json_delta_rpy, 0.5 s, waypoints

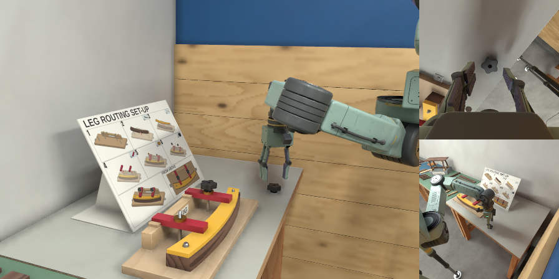R 556 -10 61, 0 1 -100, -73 -68 -1, 57. Base. Camera 151 1019 424, 52 -82 -23, -84 -54 2

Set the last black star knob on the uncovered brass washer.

{"arm": {"position": {"x": -0.6, "y": -3.6, "z": -28.9}, "rotation": {"roll": -0.1, "pitch": 0.1, "yaw": 0.6}}}
